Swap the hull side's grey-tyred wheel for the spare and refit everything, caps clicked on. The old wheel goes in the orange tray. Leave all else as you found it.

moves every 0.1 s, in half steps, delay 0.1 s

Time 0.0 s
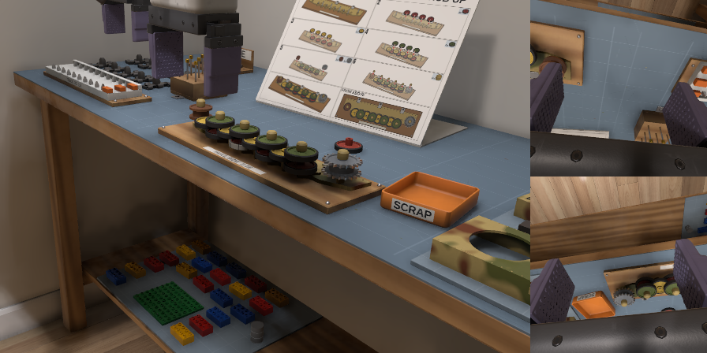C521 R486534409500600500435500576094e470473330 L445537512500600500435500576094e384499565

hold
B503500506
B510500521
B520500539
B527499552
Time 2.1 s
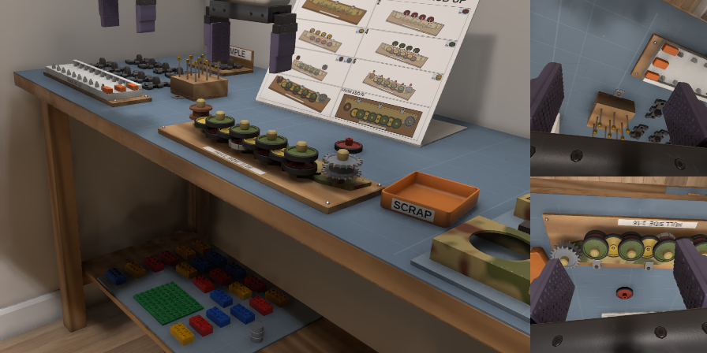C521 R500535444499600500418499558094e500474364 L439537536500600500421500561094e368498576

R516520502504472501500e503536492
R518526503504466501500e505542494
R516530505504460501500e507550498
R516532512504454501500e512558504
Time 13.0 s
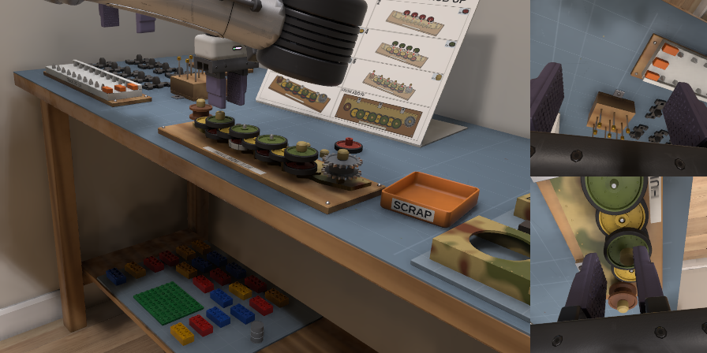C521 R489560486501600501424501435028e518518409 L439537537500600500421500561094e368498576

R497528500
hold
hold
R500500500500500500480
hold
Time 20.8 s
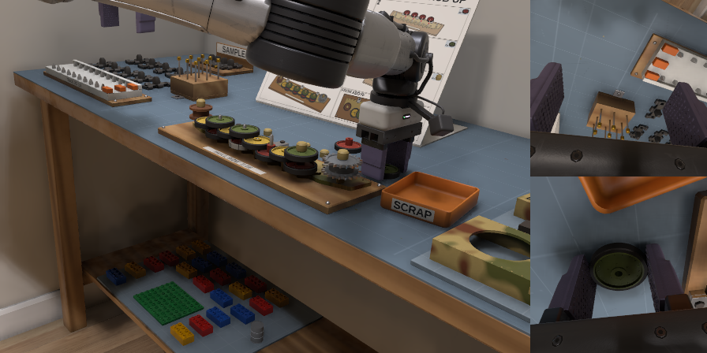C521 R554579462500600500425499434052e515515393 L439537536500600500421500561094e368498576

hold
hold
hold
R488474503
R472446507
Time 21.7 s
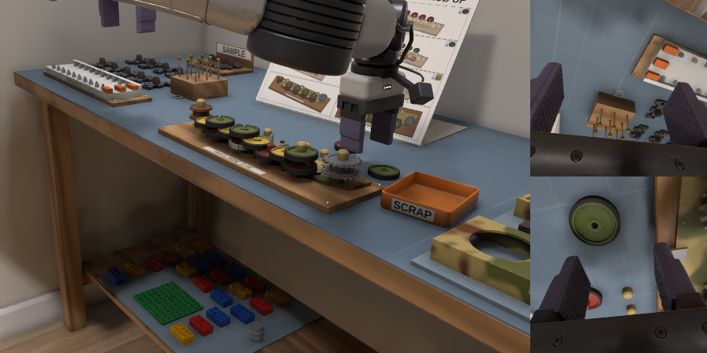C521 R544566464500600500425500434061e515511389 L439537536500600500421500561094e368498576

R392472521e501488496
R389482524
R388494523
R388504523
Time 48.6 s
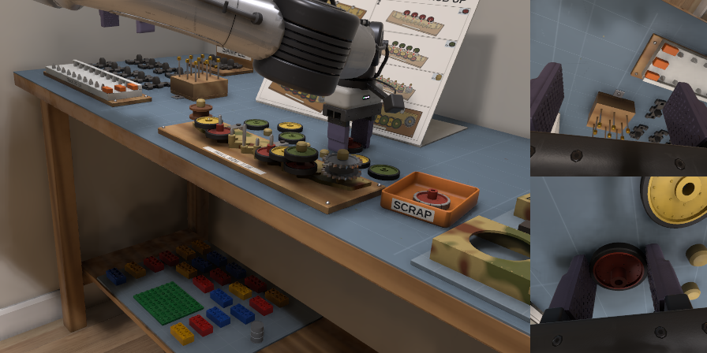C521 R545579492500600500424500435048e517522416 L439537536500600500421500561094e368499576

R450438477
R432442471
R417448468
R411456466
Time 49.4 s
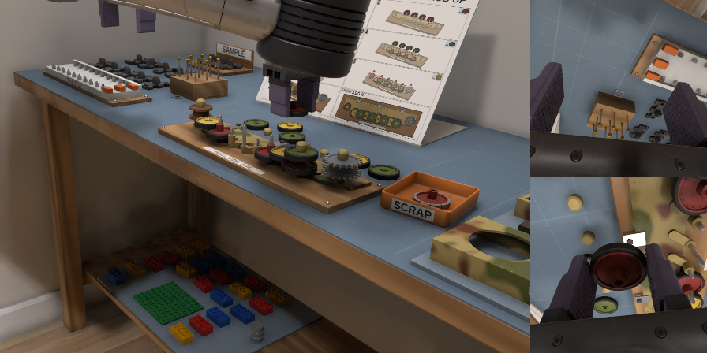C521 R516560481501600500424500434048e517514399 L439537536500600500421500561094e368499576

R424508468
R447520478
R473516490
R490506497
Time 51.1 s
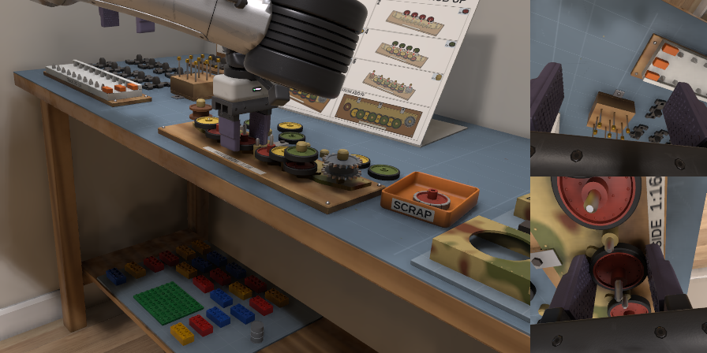C521 R499573473500600500424500434048e515518394 L439537536500600500421500561094e368499576

hold
hold
hold
R500500500
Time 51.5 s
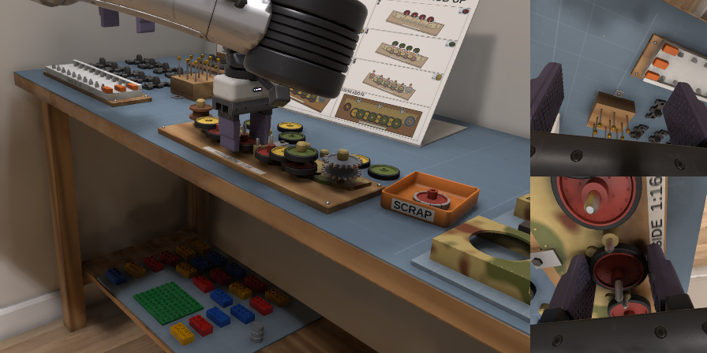C521 R499573473499600500424500435054e515518394 L439537536500600500421500561094e368499576

hold
hold
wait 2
R500470500e504480501
R504442505e506474505
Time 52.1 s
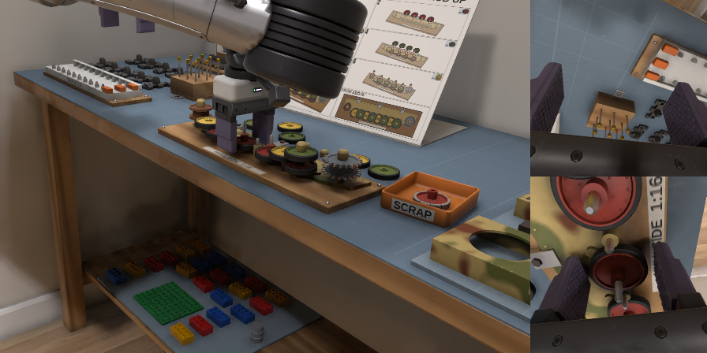C521 R499573473499600500424500434061e515517394 L439537536500600500421500561094e368499576

R516434529
R525448556
R536472585
R544498601
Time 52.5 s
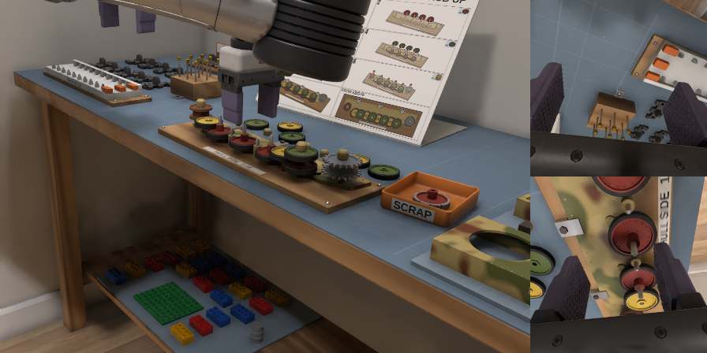C521 R502561479499600500424500435061e517515399 L439537536500600500421500561094e368499576

R549520604
R548532603
R546538602
R545542596
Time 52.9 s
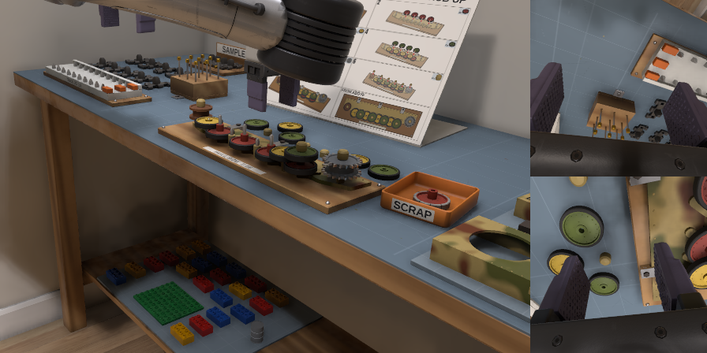C521 R511563500499600500425499434061e517520419 L439537536500600500421500561094e368498576

R537540578
R527534558e488506559
R514520531
hold
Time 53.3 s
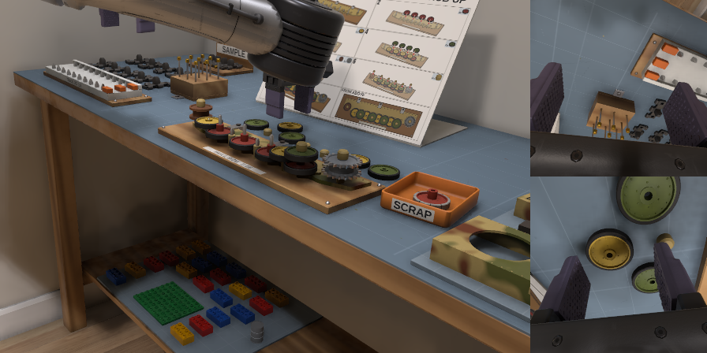C521 R519571517499600500424499434061e515523435 L439537537500600500421500561094e368499576

hold
hold
hold
hold
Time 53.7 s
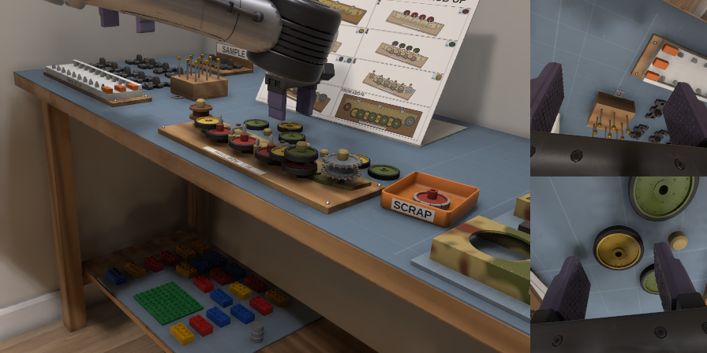C521 R520572518499600500424500434061e514523437 L439537536500600500421500561094e368499576

R501520498
R501536498500502497500
R500536500
R499522502500500500500
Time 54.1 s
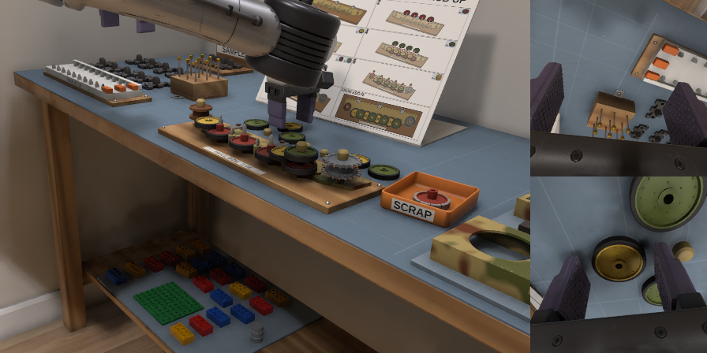C521 R520577518500600500424500435061e514525437 L439537536500600500421500561094e368499576

hold
hold
R500500500
R500500500500500500480
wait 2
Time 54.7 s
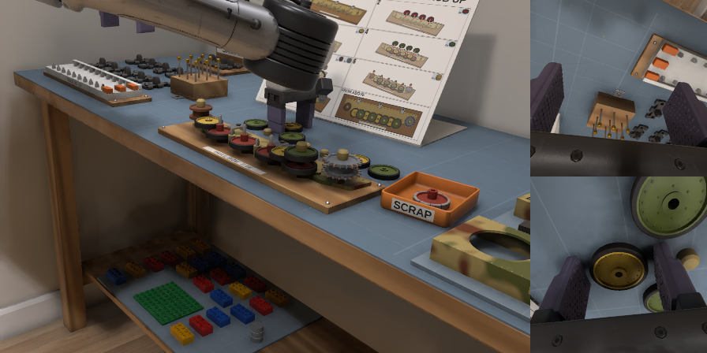C521 R520579518500600500424500435061e513526437 L439537536500600500421500561094e368499576

hold
hold
hold
hold
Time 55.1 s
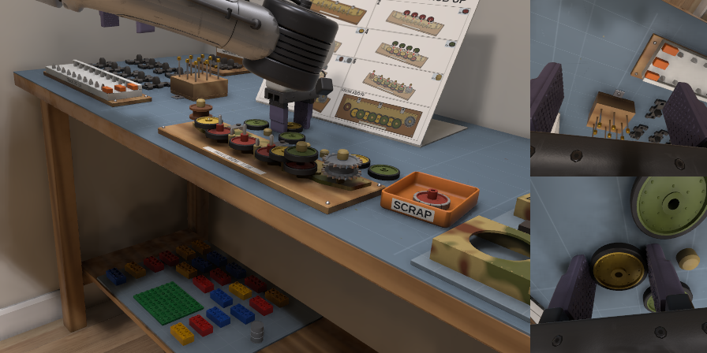C521 R520579518500600500424500435049e513526437 L439537536500600500421500561094e368499576

hold
R500500500500500500490
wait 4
R500482500
R498464496
R484450475
R467448450
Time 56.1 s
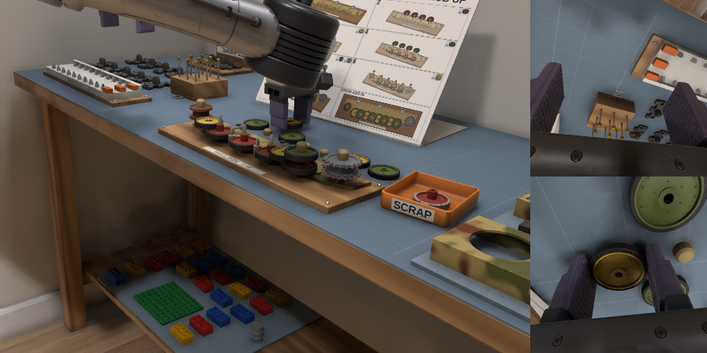C521 R519574517500600500424500435049e515524435 L439537537500600500421500561094e368499576

R453450430
R446456419
R441464416
R440470413
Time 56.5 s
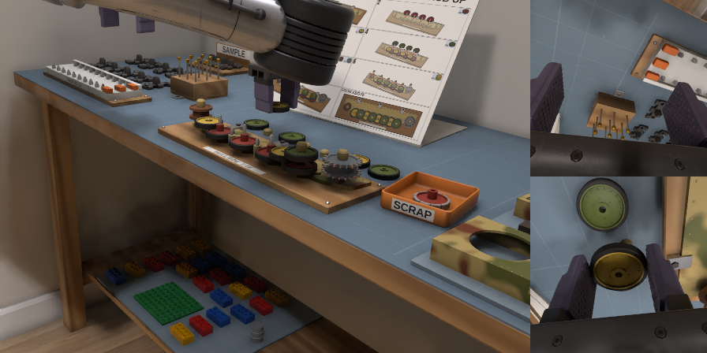C521 R511565505501600500424501435049e517521423 L439537536500600500421500561094e368499576

R438478409
R439488412e500478423
R450504427
R464514448
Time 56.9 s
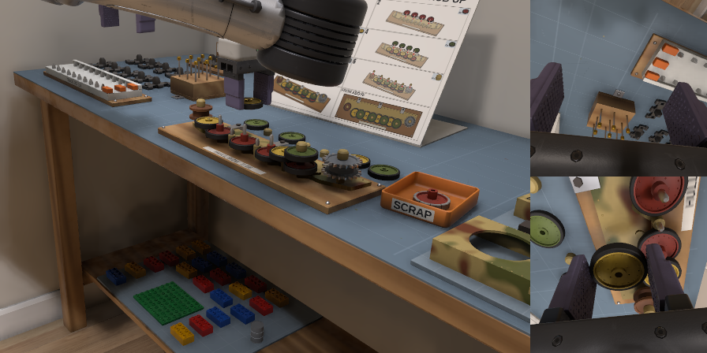C521 R497560485501600500424501435049e517516405 L439537536500600500421500561094e368498576

R480512473
hold
hold
hold
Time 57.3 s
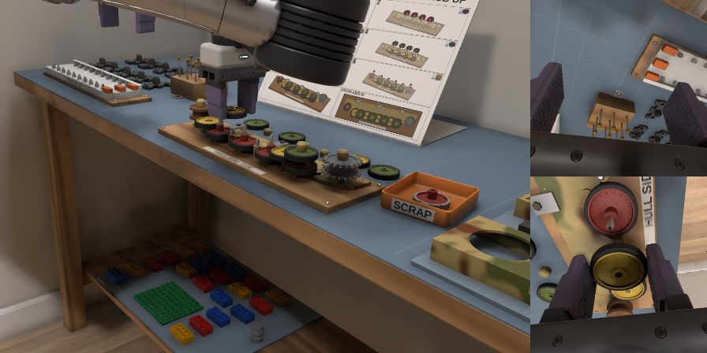C521 R493562480500600500424500435049e517516402 L439537536500600500421500561094e368498576

R500518500
R501534498
R501534498
R500524500
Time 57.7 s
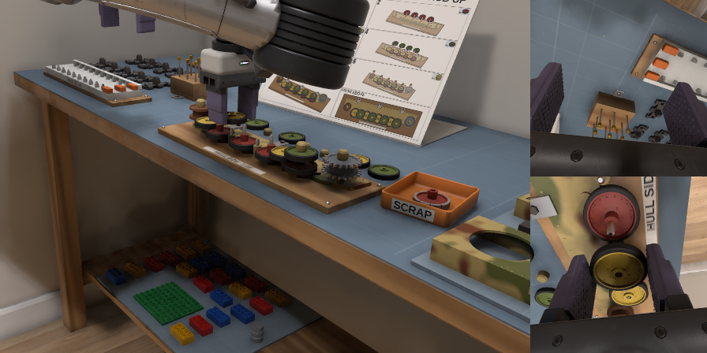C521 R494566480500600500424500435049e516518401 L439537536500600500421500561094e368498576

R500520500
R500518500
R500512500
hold
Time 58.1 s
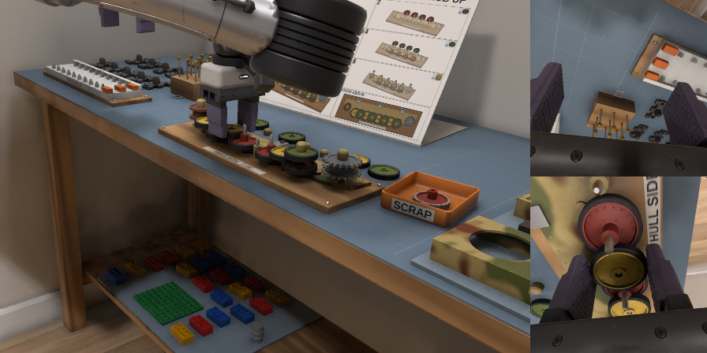C521 R494570480500600500424500435049e516520401 L439537536500600500421500561094e368498576

hold
R500502500500500500512
hold
hold
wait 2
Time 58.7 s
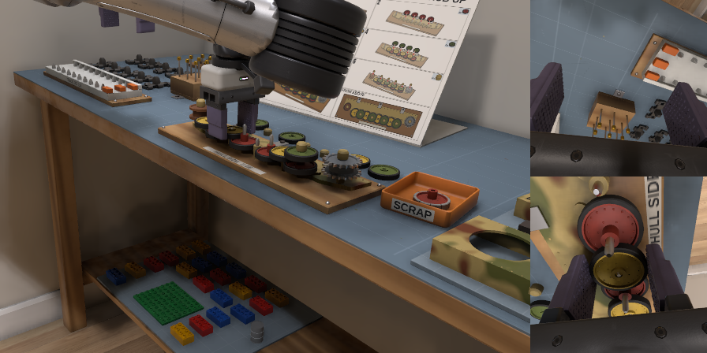C521 R494570480500600500424500435056e516520401 L439537536500600500421500561094e368498576

hold
hold
hold
R513474500
R530450497
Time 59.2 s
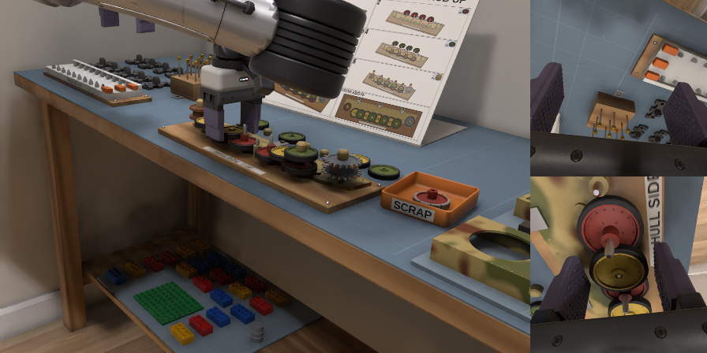C521 R494570480500600500424500435061e516520401 L439537536500600500421500561094e368498576

R560444493
R586456489
R602476487
R608496486
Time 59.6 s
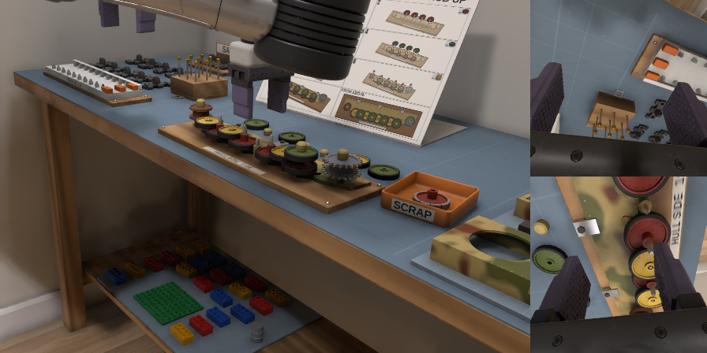C521 R510560478500600500424500435061e517513396 L439537536500600500421500561094e368498576

R608516486
R607528488
R604538488
R597544488
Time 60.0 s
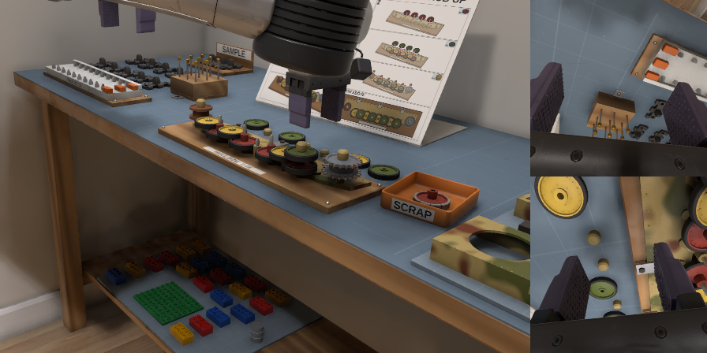C521 R530563475499600500424499435061e516513395 L439537536500600500421500561094e368498576

R577546490
R552540494
R525526496
hold
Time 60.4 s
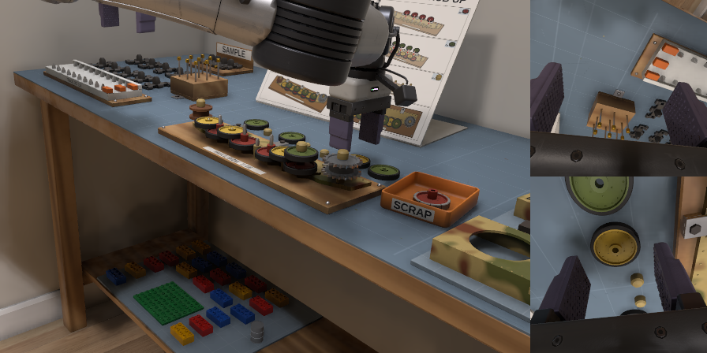C521 R545572473499600500424499435061e516516397 L439537536500600500421500561094e368498576

R502502501
hold
R499502502
R499518502
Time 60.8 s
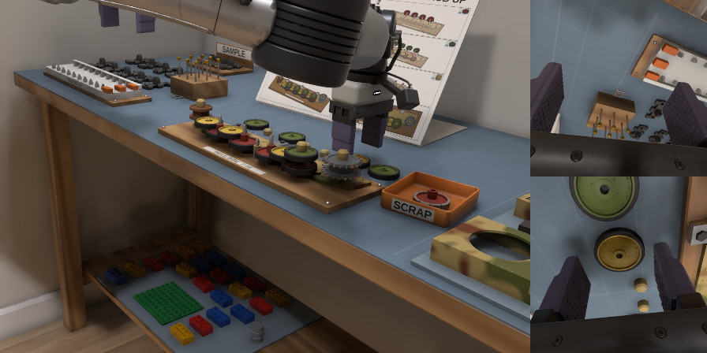C521 R545572473500600500424500435061e516516398 L439537536500600500421500561094e368498576

R500534500e499506502
R500534500e499506502
R500522500e500500503
Re498502499
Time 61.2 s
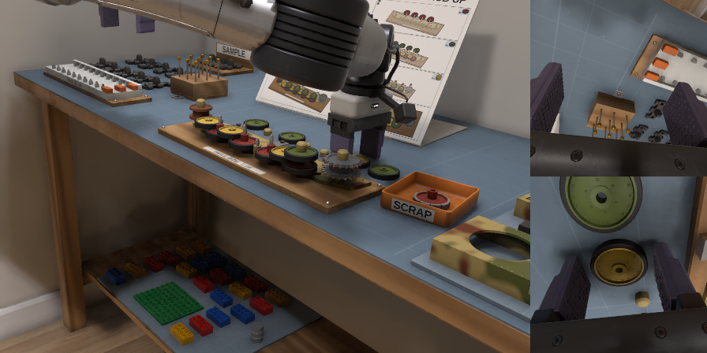C521 R545578473500600500424500435061e516517398 L439537536500600500421500561094e368499576

hold
hold
R500500500500500500480
hold
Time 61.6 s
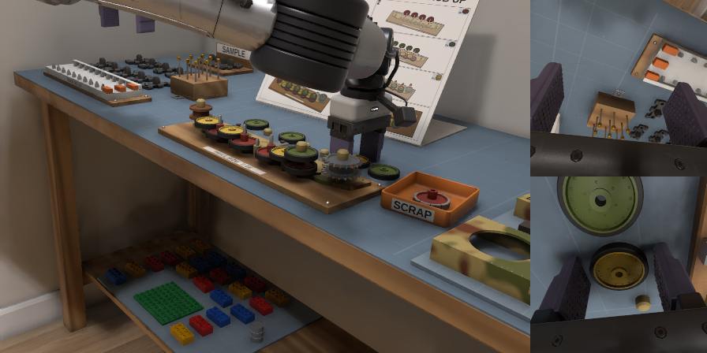C521 R545579473500600500424500435061e516518398 L439537536500600500421500561094e368498576

hold
hold
hold
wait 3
R487474498
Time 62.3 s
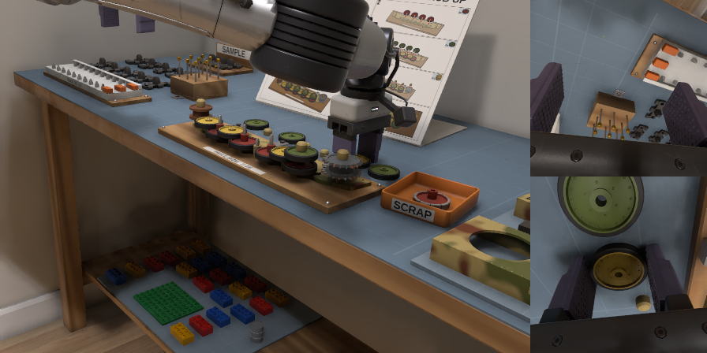C521 R545579473500600500424500435049e516518398 L439537536500600500421500561094e368498576

R468448496
R443432492
R421434488
R406442485
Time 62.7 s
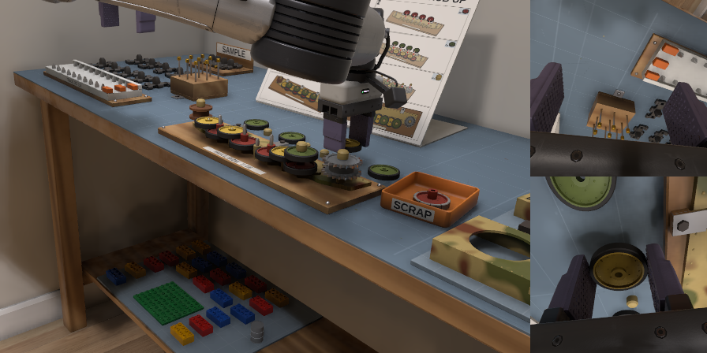C521 R536568472501600500424501435049e516513393 L439537536500600500421500561094e368498576

R398454483
R392470484
R392484484
R412504487
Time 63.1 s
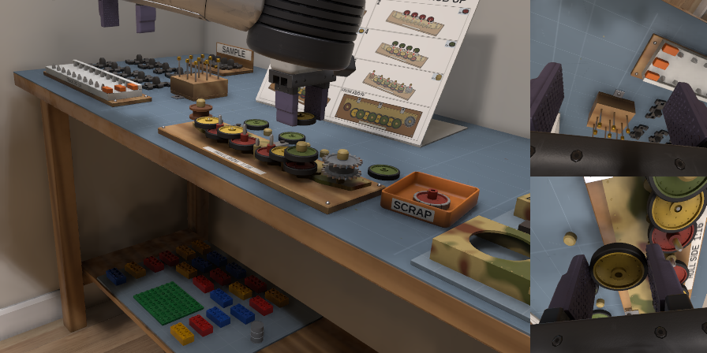C521 R518560469501600500424501435049e515510388 L439537536500600500421500561094e368498576

R439518492
R468518496
hold
hold
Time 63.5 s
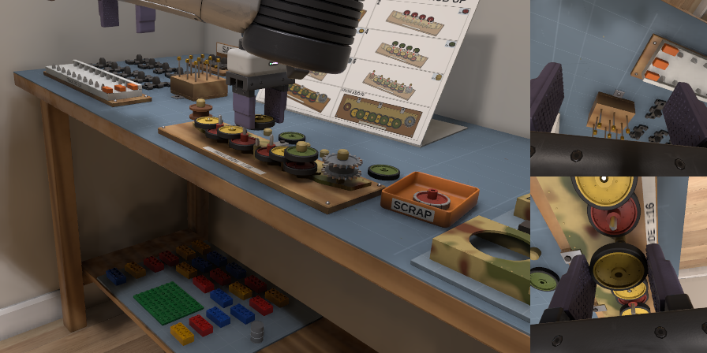C521 R504562467500600500424500435049e514511386 L439537536500600500421500561094e368498576

hold
R500516500
R500532500
R500534500
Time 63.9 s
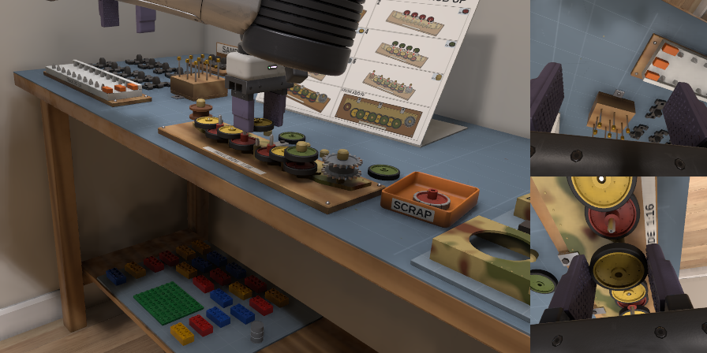C521 R504564467500600500424500435049e514511386 L439537536500600500421500561094e368498576

R500526500
R500520500
R500518500
R500512500
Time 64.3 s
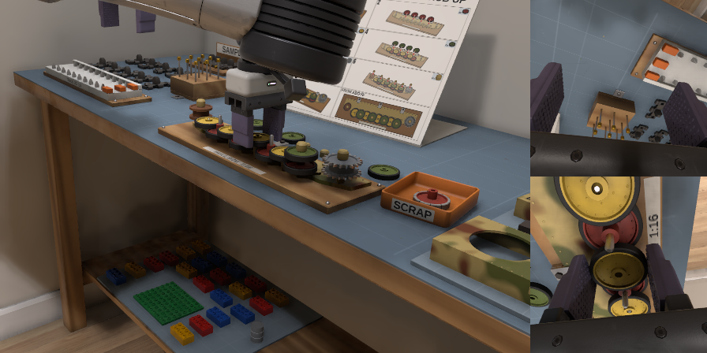C521 R504569467500600500424500435049e514513387 L439537536500600500421500561094e368498576

hold
hold
R500502500500500500512
hold
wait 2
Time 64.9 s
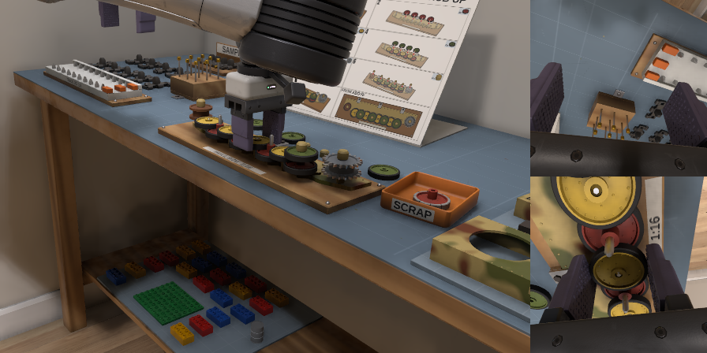C521 R504570467500600500424500435057e514514387 L439537536500600500421500561094e368498576

hold
hold
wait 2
R500482500
R500464503
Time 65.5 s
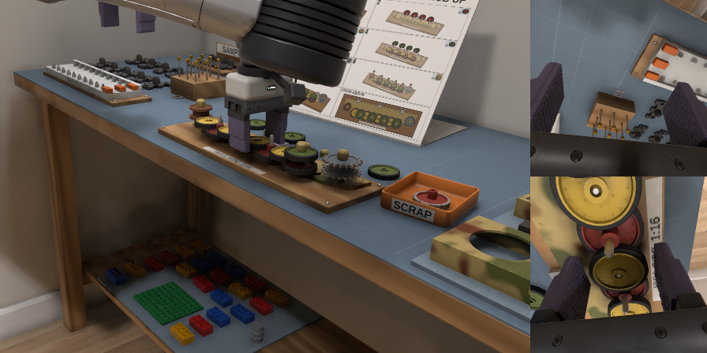C521 R504570467500600500424500435061e514514387 L439537536500600500421500561094e368498576

R501450526e510488523
R499450554
R498462583
R498482599
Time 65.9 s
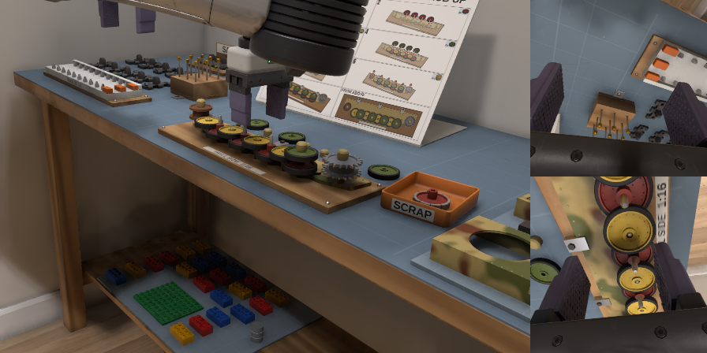C521 R504560477500600500424500435061e517513396 L439537536500600500421500561094e368499576

R498500606
R496510605
R498520603
R498528603
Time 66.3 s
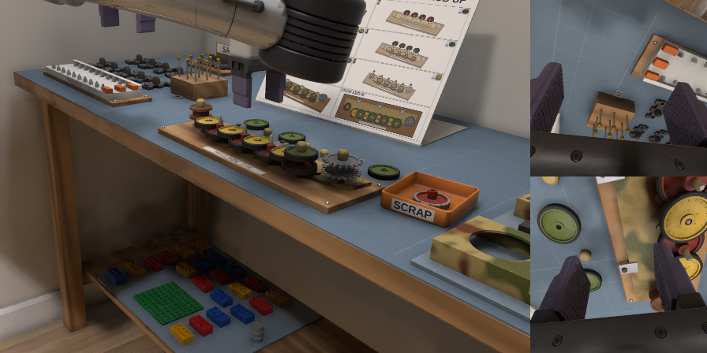C521 R504561499500600500424500435061e518520419 L439537536500600500421500561094e368499576

R498536599
R498540593
R498542573
R500538550
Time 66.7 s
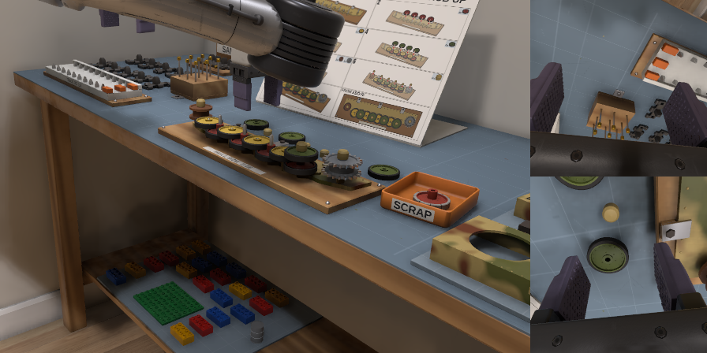C521 R503568517499600499424499435061e515524434 L439537537500600500421500561094e368499576

R502524524
hold
hold
hold
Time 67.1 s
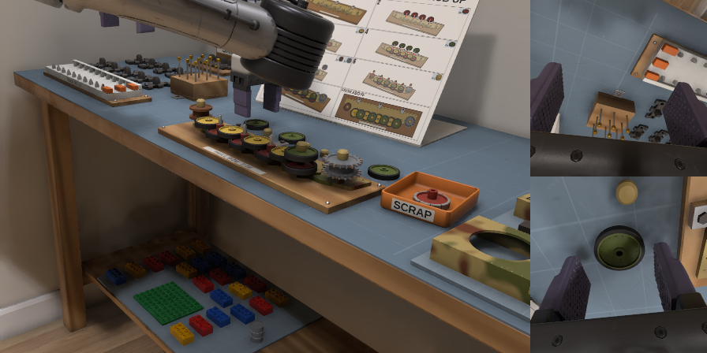C521 R503572521500600500424500435061e513526440 L439537536500600500421500561094e368499576

R500520500
R501536498
R500536497
R498522499
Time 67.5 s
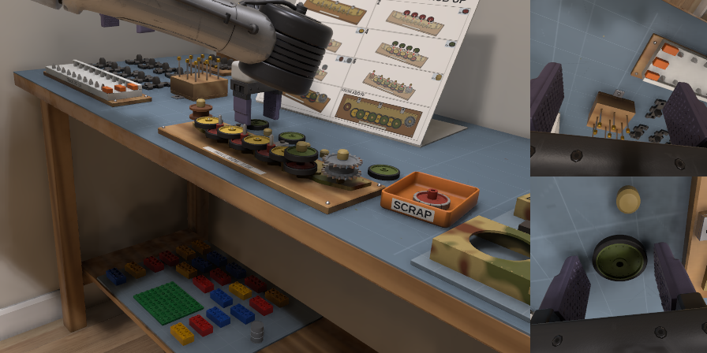C521 R504577521500600500424500435061e512528440 L439537536500600500421500561094e368499576

R500510500
hold
hold
R500500500500500500480
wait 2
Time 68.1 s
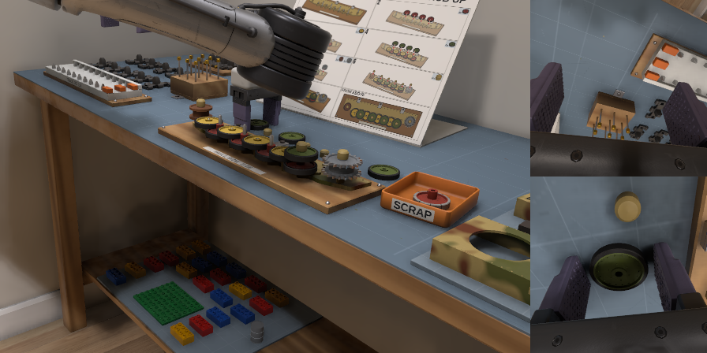C521 R503579521500600500424500435061e512529440 L439537536500600500421500561094e368499576

hold
hold
hold
hold
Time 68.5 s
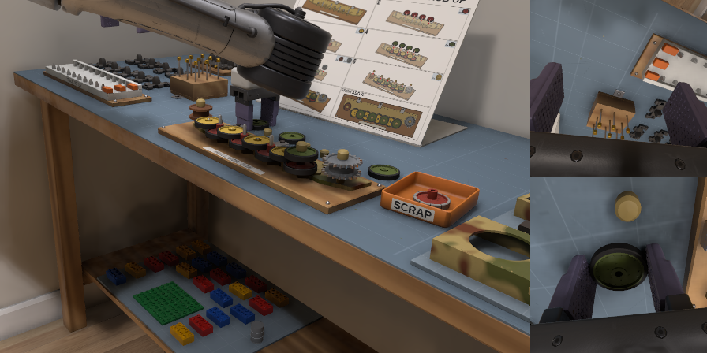C521 R503579521500600500424500435049e512529440 L439537536500600500421500561094e368499576

hold
R496472492
R492442481500500500490e515468484
R484422461
R477424438
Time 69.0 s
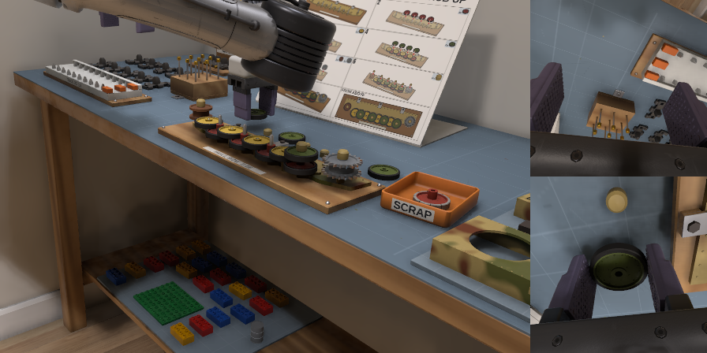C521 R502569517500600500424500435049e514524436 L439537537500600500421500561094e368498576

R464436418
R458454406
R457476400
R457494400
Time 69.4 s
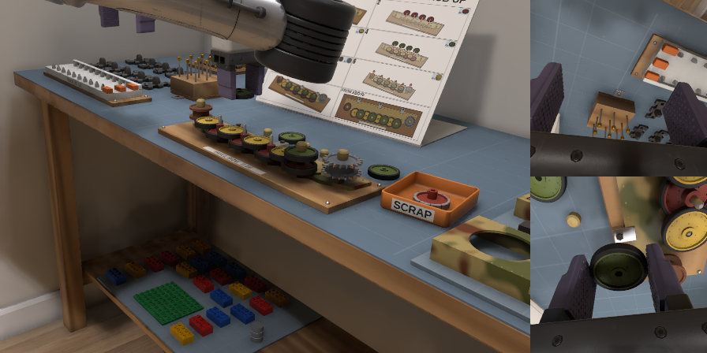C521 R495559501501600501424501435049e517521425 L439537536500600500421500561094e368499576

R466512419
R475524444
R486520472
hold
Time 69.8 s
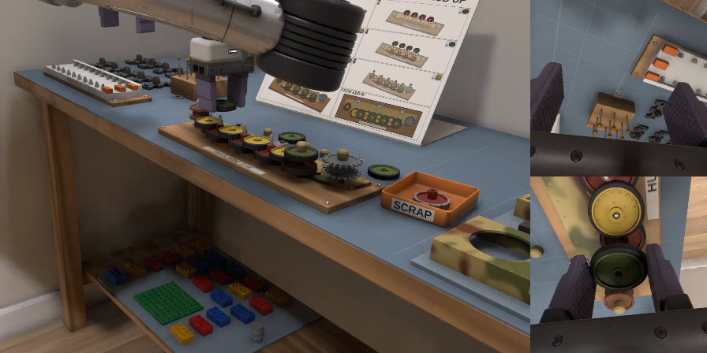C521 R488562486500600500424500435049e517520410 L439537536500600500421500561094e368499576

hold
hold
R501510498
R501520498
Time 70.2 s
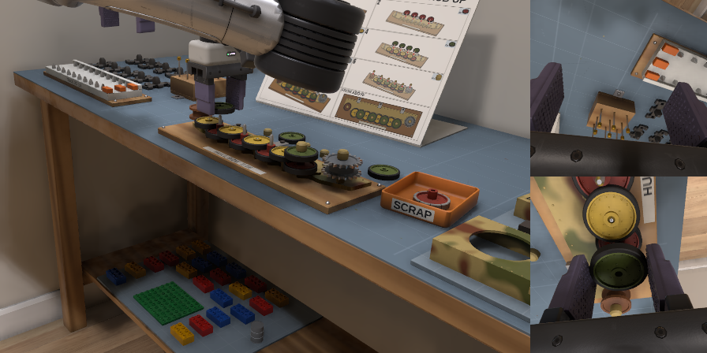C521 R488562486500600500424500435049e517520410 L439537536500600500421500561094e368498576

R501528498
R500530500
R500522500
hold
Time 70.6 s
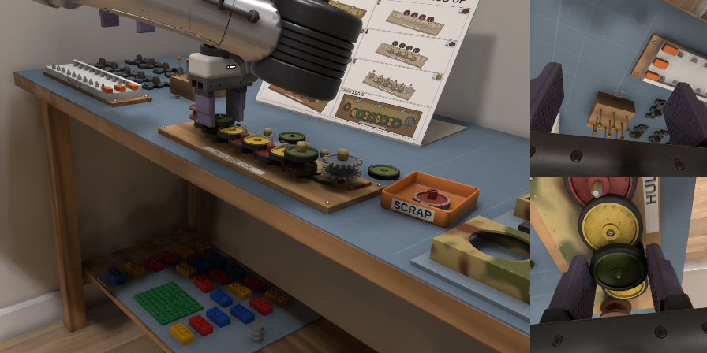C521 R488568486500600500424500435049e516522409 L439537537500600500421500561094e368498576

hold
R500502500501500498512
hold
R500502500500500500500
hold
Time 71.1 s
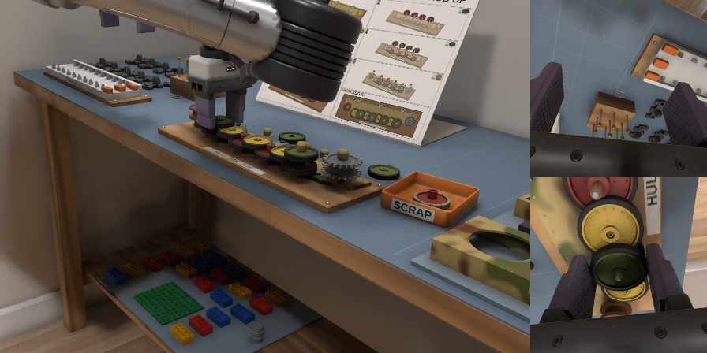C521 R488568486500600500424501435049e516522409 L439537536500600500421500561094e368498576

hold
hold
hold
hold
R500476500
